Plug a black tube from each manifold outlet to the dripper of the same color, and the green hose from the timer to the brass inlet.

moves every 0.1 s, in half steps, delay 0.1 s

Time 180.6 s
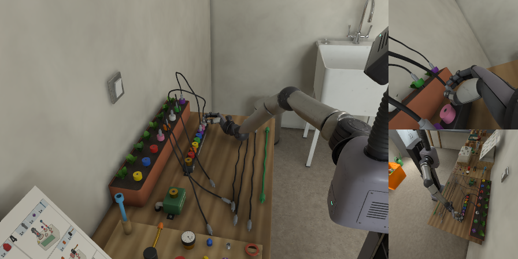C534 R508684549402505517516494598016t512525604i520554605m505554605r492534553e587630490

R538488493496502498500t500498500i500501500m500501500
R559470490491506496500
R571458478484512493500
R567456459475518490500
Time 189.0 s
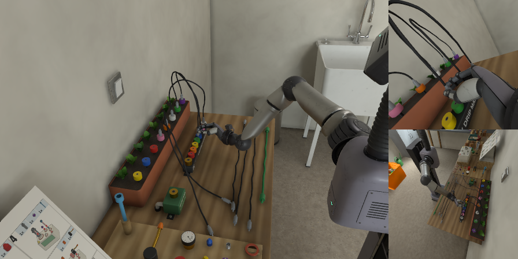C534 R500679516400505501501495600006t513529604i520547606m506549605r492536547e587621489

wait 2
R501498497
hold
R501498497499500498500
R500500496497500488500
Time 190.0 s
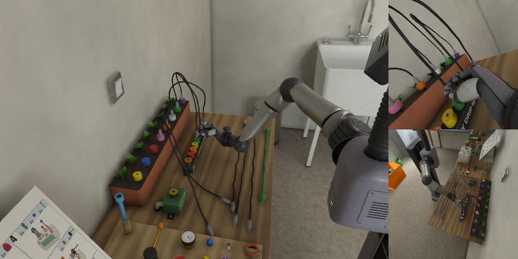C534 R499680516401510501501496600006t513529604i520547606m506549605r492536547e587620489

R501508497
R498510497
R500510496
R500514496
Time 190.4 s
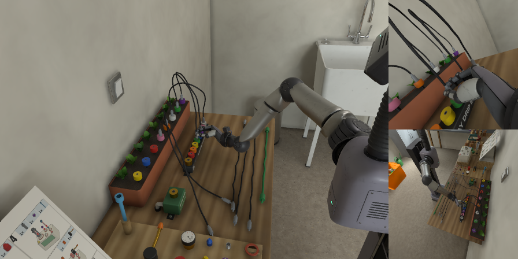C534 R499682515401511501501497600006t513529604i520547606m506549605r492536547e586621489

R500516496
hold
hold
hold
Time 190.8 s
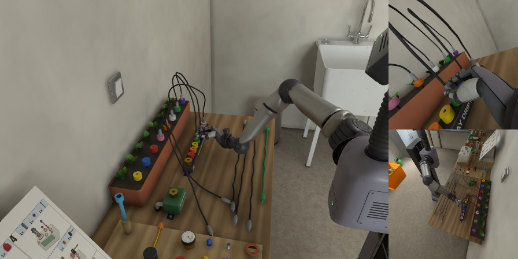C534 R499683515401510501501496600006t513530604i520547606m506549605r492536547e585622488

R500514496
R499520494
R499524494
R498528492
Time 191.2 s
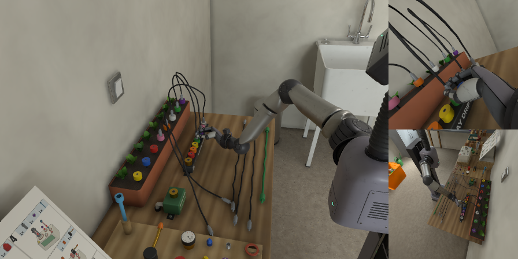C534 R499683515400510502501496600006t513530604i520547606m506550606r492536547e584623488

hold
R499524494
R498512497
R501506497
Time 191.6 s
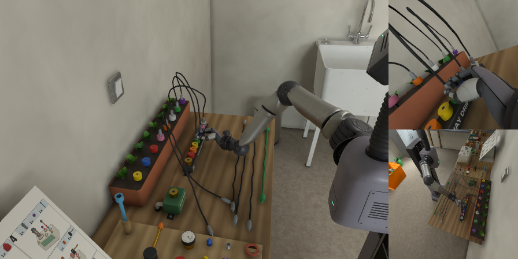C534 R499684515400509502501496600006t514531604i521548606m507551606r492536547e583623488

R500500500
R500496500
R500496500
R499494498
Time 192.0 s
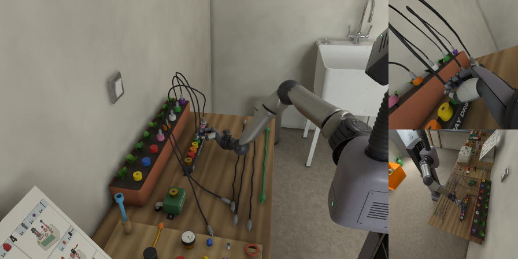C534 R499684515401511501501497600006t513531604i520548606m506550606r492536547e585622488

hold
Rt501514495i498489496m498491496r500501499
hold
Rt502515495m499490496
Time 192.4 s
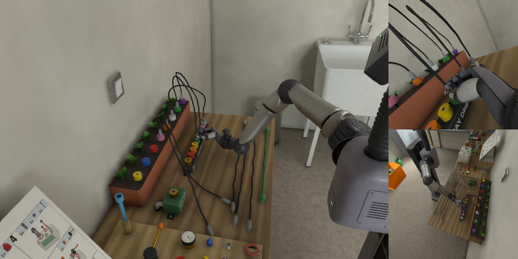C534 R499684515401511501501497600006t512530604i520547606m505550606r492536547e585622488

Rt502518493i497488495m500489495
R501498497t503520492m500489495
Rt502518493i498490496m499490495r500499501
R502498499t501508497i499497498m499497498r500499504
R503496498t501497500i500506499m499504499r500498506
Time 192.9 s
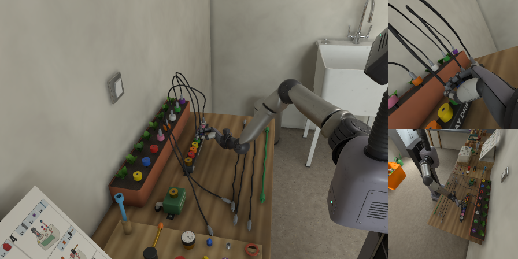C534 R499684515401511501501497600006t512529604i521547606m506549606r492536547e585622488

R504496500t500493500i500509499m500507499r500500506
R512496500t501493501i500509500m500507500r500499505
R521498499t500495500i500505500m500504500
R537488499499502498500t500498500r500499502
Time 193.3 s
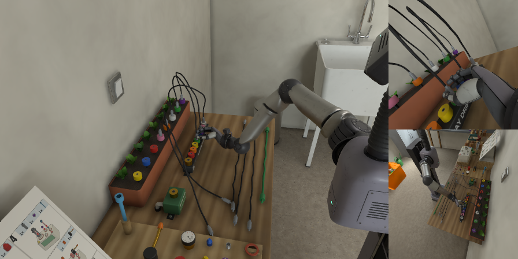C534 R500683516401511501501497600020t513523605i520556605m505556605r492535554e586622489

R557472498496504493500m500499500
R575456485488510484500
R583450459479514473500e604434509
R571454429474518464500t500501500e573418493
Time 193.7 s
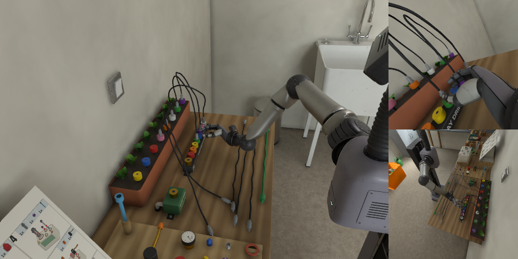C534 R510679515402517504505500600022t513522604i520556605m505556605r492534555e600615492

R553466402470522458500
R534476390471524452500
R523486383472524449500
R516490380473524448500
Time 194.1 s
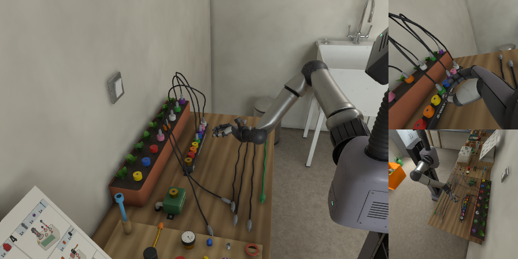C534 R518674500409540511518515597021t513523604i520556605m505556605r492534555e601600487

R512494378474522446500
R507494376476522445500
R506496375476520445500
R505496373477518444500
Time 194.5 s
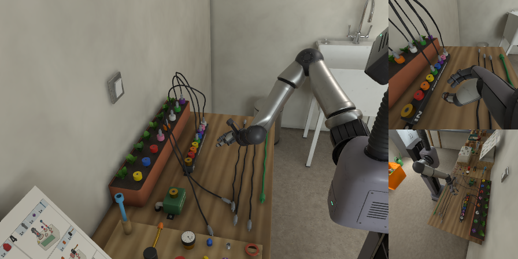C534 R521674481427567514536521591021t513523604i520556605m505556605r492534555e589588476

R503498374477516444500
R503502374479516443500
R503508374479514443500
R502516377480512440500
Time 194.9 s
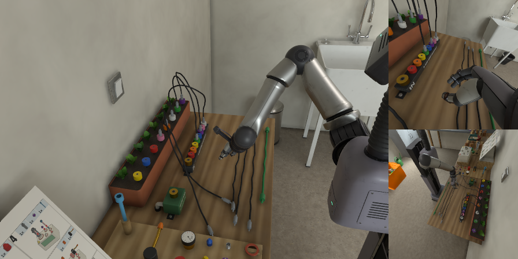C534 R522674461453588511551517584021t513523604i520556605m505556605r492534555e576585465

R502524380480510440500
R502534389482508443500
R502542400483506449500
R502542419487504459500
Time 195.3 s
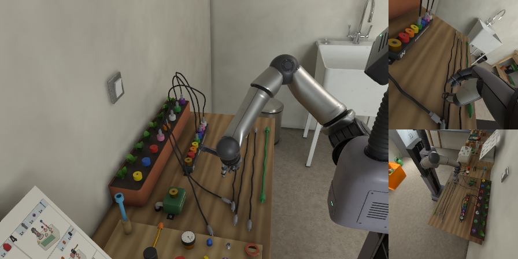C534 R523679442485599503561507579021t513523604i520556605m505556605r492534555e562591456

R503536440490502469500
R503524458494500478500
hold
hold
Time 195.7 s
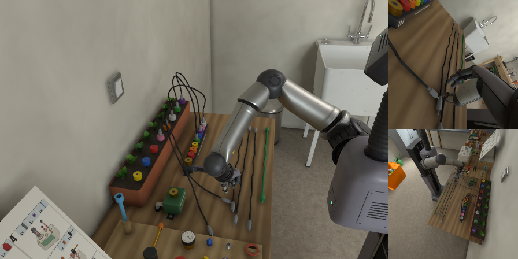C534 R524685432503600497562500578021t513523604i520556605m505556605r492534555e555598451

R501500497
hold
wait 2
R497510502
R492520507501502502500
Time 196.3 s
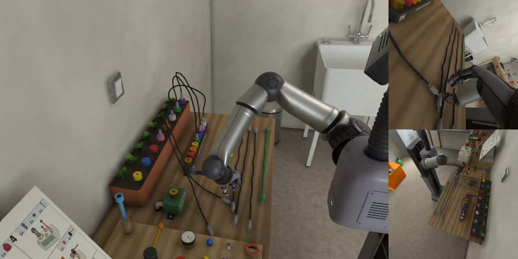C534 R524685432504600497562500579021t513523604i520556605m505556605r492534555e555598451

R486536511502502503500
R484546512
R486548511502500503500
R492546507
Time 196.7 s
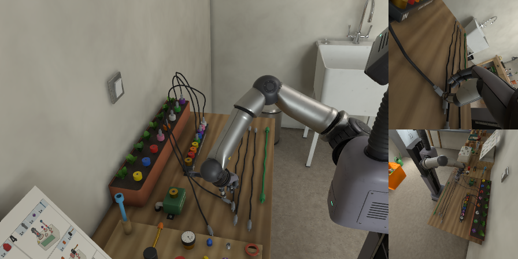C534 R522691434503600498563500578021t513523604i520556605m505556605r492534555e552602450

R497536502
R500528500
hold
hold
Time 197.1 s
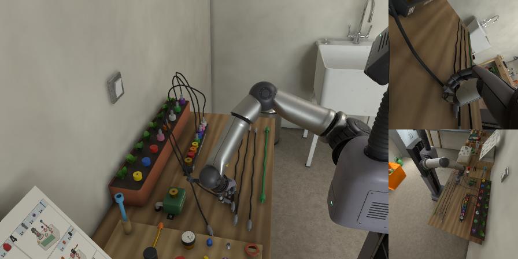C534 R521697435502600498562500578021t513523604i520556605m505556605r492534555e551606450

hold
Rt500503500i500497500m500497500
Rt500504500i500496500m500496500
Rm500496500
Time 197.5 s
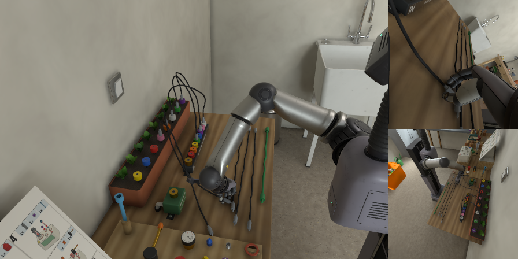C534 R521698434502600498562500578018t512524605i520554605m505554605r492534555e551606450

Rt500505500i500496500m500496500
Rt500505500i500496500m500496500
Rt500506499i500496500m500496500
Rt500507499i500496500m500495500
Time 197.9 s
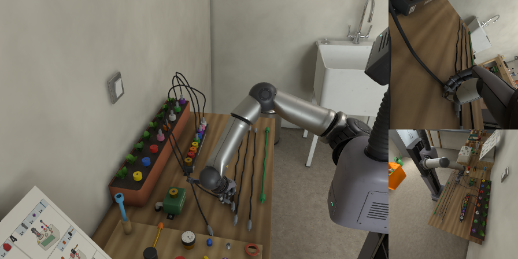C534 R521697434502600498562501578011t512526605i520550605m505549605r492534555e551606450

Rt500502499i500496500m500501500
Ri500496500
Ri500495500
Rt501507498i499499499m500496499
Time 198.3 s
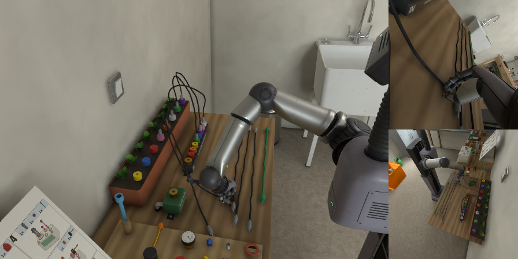C534 R521697435502600498563500578010t512526605i521546606m505550605r492534555e551606450

Rt502516495i498496497m500492497r500500498
Rt503523492i498493496m499489495
Ri498491496r500500497
R502502499
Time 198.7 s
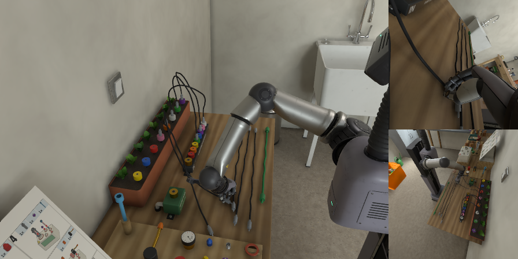C534 R521698434502600498562500578006t512528604i520546605m505548605r492534553e551606449

Rr500500498
Rr500500498
Rr500500498
R502498499
R502482503503500505500r500500498
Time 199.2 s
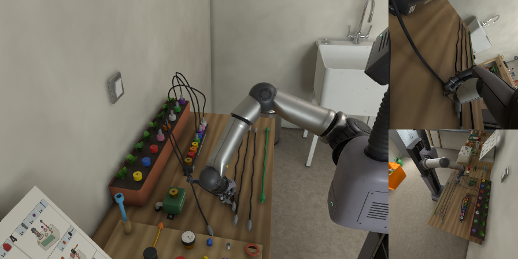C534 R521698434502600498562501578006t512528604i520546605m504548605r492534550e551606450

R502458511506500510500
R501422521511500522500
R500398535514500534500t502521491r500501498
R500398554516500546500
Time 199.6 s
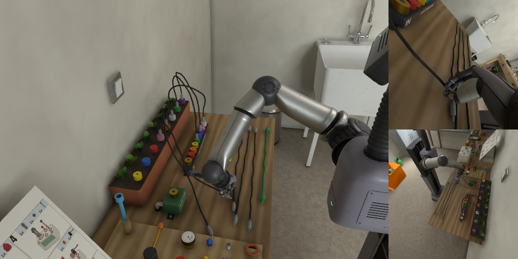C534 R520688438491600503562503578006t512529604i520546605m504548605r492534548e556597452

R500414570518498557500
R499438583517498562500
R497458591519496566500m500489495r499501500
R494472595519492566500
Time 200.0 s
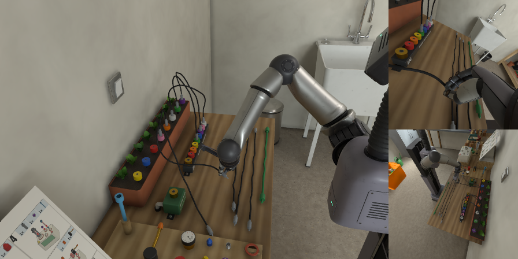C534 R519675451458590512558516580006t512529604i520546605m504549605r492535547e569585458

R494480597522490564500
R493488600525486560500e547496539
R493494605528484558500e535512542
R491500608533480555500e521528546
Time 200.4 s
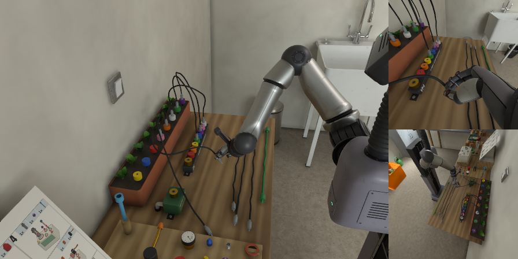C534 R517672469429568519545523586006t512529604i520546605m505549605r491536547e578583465

R487504609538478552500
R478510607541478548500
R469512603542478547500
R446516592540478546500
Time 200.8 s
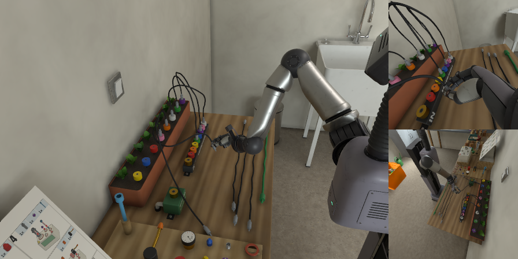C534 R513673487411540522529513595006t512529604i520546605m505549605r491536547e578591472

R424520575537480545500
R412524551533484543500
R414528529527488537500
R437530512523492530500
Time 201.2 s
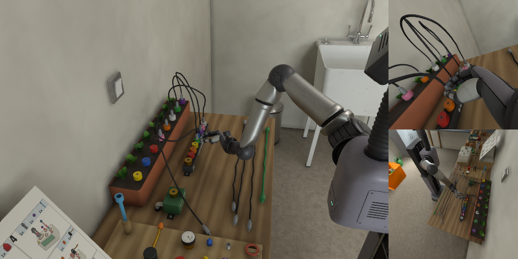C534 R500676498403514518518500598006t512529604i520546605m505549606r491536547e569606474

R462526502518496522500
R483518499
R493508497504500507500
hold
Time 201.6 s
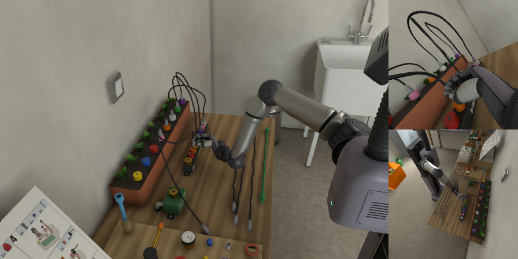C534 R495680499401503517516494598006t512529604i520546605m505549606r491536547e563615473

R501498497
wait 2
R500498496493500497500
R500500496487500494500
R500502496
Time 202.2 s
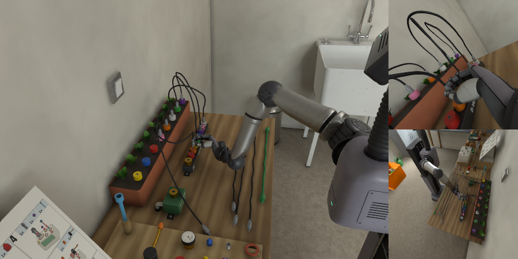C534 R495680499401503517516496599006t512529604i520546605m505549606r491536547e564615473

R501504497
R501506497
R501508497
R501508497
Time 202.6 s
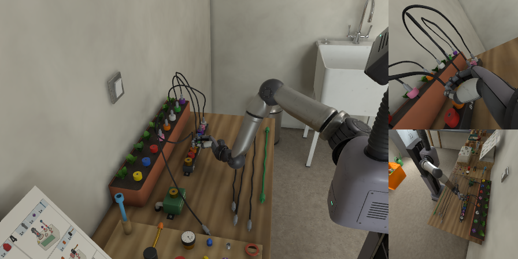C534 R495681498402506516516500599006t512529604i520546605m505549606r491536547e564615473

R500510496
R500512496
R500514496499500498500
hold
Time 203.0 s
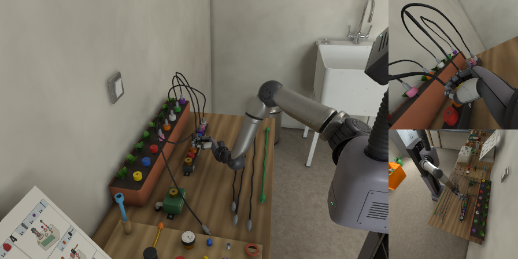C534 R495682498402505516516499599006t512529604i520547605m505549606r491536547e563616473

hold
R498508497
hold
hold
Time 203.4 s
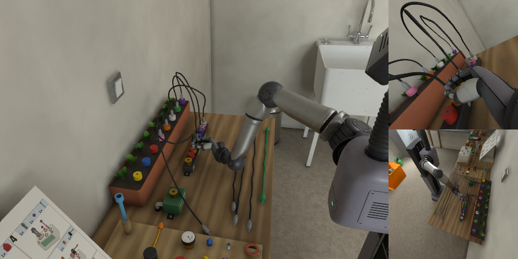C534 R495683498402505517517499599006t512530604i521547605m505550606r491536547e563616473

hold
R499512498
R499518498
R500522496
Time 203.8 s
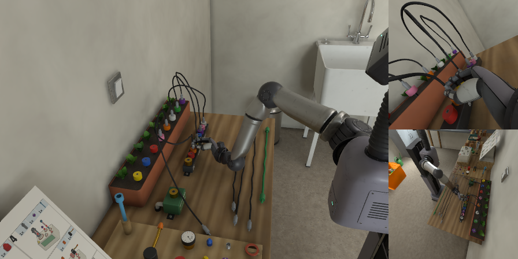C534 R495683498402505517517499599006t513530604i521547605m505550606r491536547e563617473

R499524494
R499524494
hold
R499516498
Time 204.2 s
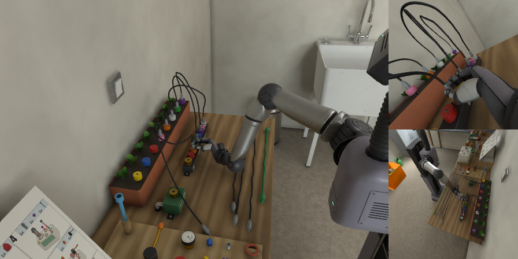C534 R495684498402504517517499599006t514531603i521548605m505551606r491536547e562618473

R500510500
R500504500
R500500500
R500500500
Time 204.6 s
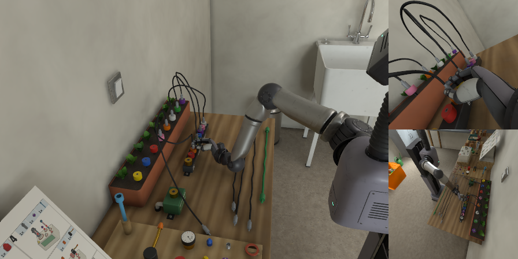C534 R495683498402505517516499599006t514531603i521548605m505551606r491536547e563617473

R502500499
R502500499
hold
hold
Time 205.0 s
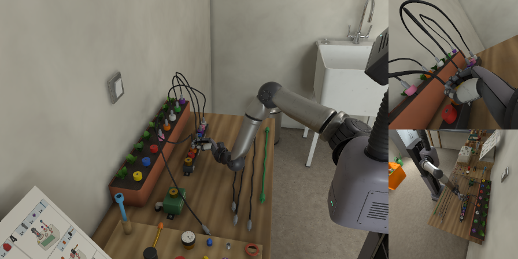C534 R495683498402506516516500599006t513531603i521548605m505550606r491536547e563616473

R503500501t501516494i497490497m500489495
R503496501499500494500t500507498i498497499m500495497r501499503
R501488502495500468500t500496501i500505500m500503499r501499504
R497478502490502438500t500492501i500508500m500506499r501497506
R494470501486502415500t500492501i500508500m500506500r500499506
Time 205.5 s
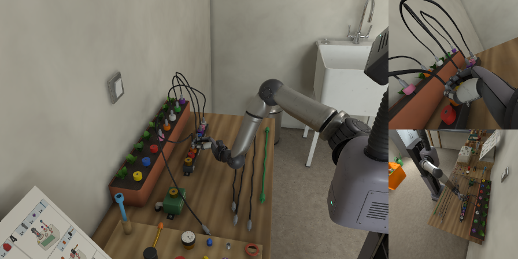C534 R495683499404521516517500599013t513527604i520552605m505553605r492534551e565610473

R493468500485500406500t500494500i500505500m500504500
R493470497484498409500t500498500i500501500m500501500
R493472497486498415500
R492474495487498433500t500501500
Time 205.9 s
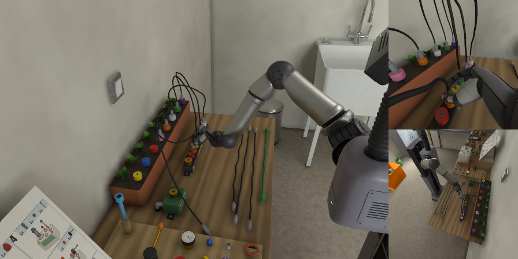C534 R495680500428568513517499599022t513521605i520556606m505556605r492534556e567593463

R493482492e486472450
R496490493496500482500e495490480
hold
hold
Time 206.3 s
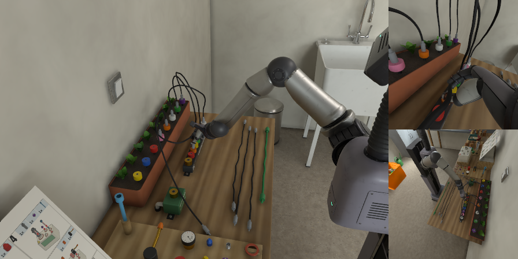C534 R494678499440580510516500599021t513522605i520556606m505556605r492534556e565589457

R501500497500500500500
hold
hold
Rt500504500i500496500m500497500
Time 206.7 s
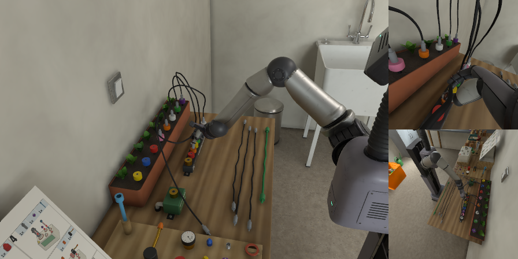C534 R494678499441580510516500599021t513522605i520556606m505556605r492534556e565589457

Rt500505500i500494500m500495500
Rt500505500i500494500m500495500
Rt500505500i500494500m500495500
Rt500505500i500494500m500495500
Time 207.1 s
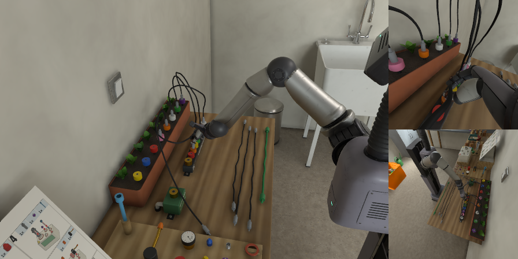C534 R494678499441580510516500599009t513528605i520549606m505551605r492534556e565589457

Rt500505500i500494500m500495500
Rt500505500i500493499m500495500
Rt500506500i500493499m500495500
Rt500506499i500494498m500499499
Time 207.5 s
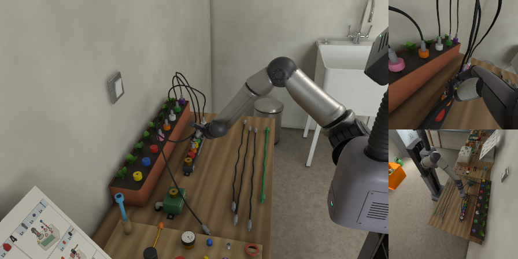C534 R494678499440580510516500599001t513531605i521542606m506547607r492534556e565589457

Rt500507499i499497499m500497499
Rt500510497i498496499m499493498r500500499
Rt501516495i497494498m499491497r500500497
Rt501519493i497492497m499489495
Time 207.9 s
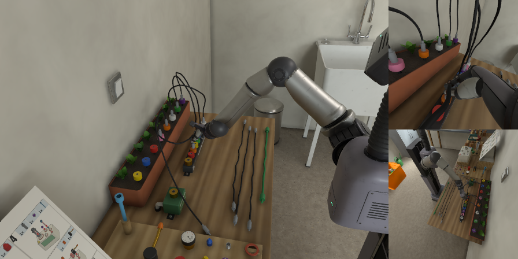C534 R494678499440580510516500599000t513532606i521541605m505546607r492534554e565589457

Rt501516494i498493497m499491495
Rt501512496i498495498m500493497r500500498
Rr500500498
Rr500501498
R499504498t501514495m499492496
R499510498t501515495i498495498r500501499
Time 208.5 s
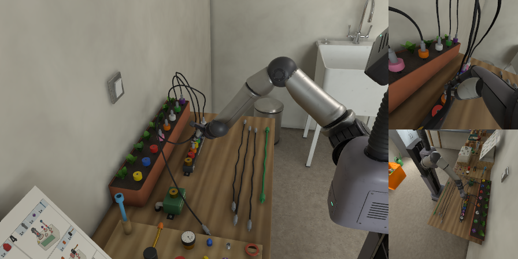C534 R494678499441580510516500599000t513532606i520540605m506546607r492535551e565589457

R498516497t501516495m499491496
R498520497t501517494i498494497r500500498
R496522498t501518493m499490495
Rt501519493i498493497r500501498
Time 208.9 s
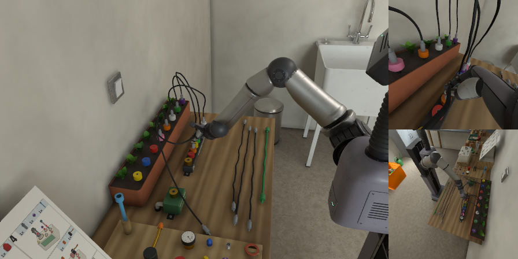C534 R494678499440579511517499599000t513532606i520540605m507546607r492535549e564590457

Rt501520493
R497518499
Rm497489495r500500499
hold
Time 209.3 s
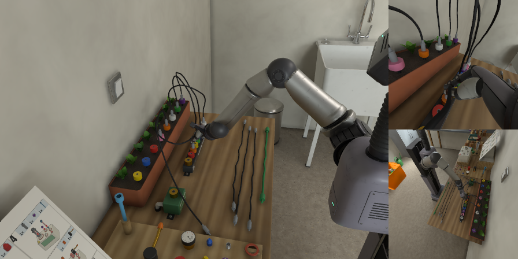C534 R494679499440579511517499599000t514532606i521539604m507546607r492536548e564590457

R499520498
R499524498
R498528497
R498532497
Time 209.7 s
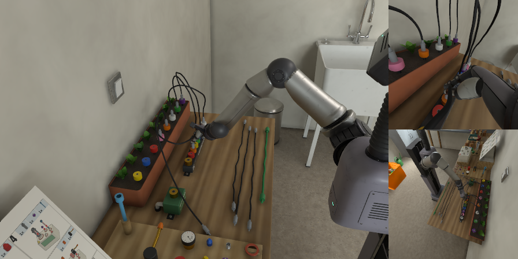C534 R494679499440579511517499599000t514532606i521539605m505547607r492536547e564590457

R496534498
R496528498
R497524499
R497516499
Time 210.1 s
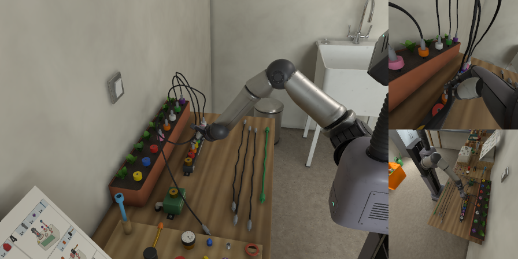C534 R494680499439579511517499599000t514532606i521539605m505547607r492536547e563591457

R499510498
hold
hold
hold
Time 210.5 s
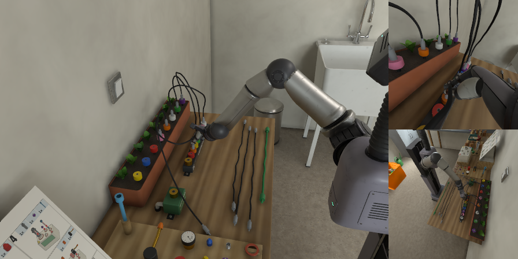C534 R494680499440579510517500599000t514532606i521539605m505547607r492536547e564590457

R500504500
R503498501t500513495i498498499m500493495r500500501
R504496500t499501498i499508501m500502497r500499504
R506494499t499492499i499515501m500509498r500500506
R511488498t499491499i501517501m500510500r500498507
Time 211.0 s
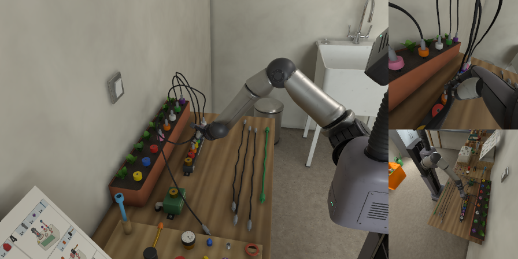C534 R494679499440580510516500599001t513531605i520542605m505547605r492535549e565590457

R520480497501500502500t499490499i500516499
R534478494503504512500t500495500i500506499
R549482489503506524500t500499500
R567486476502512538500
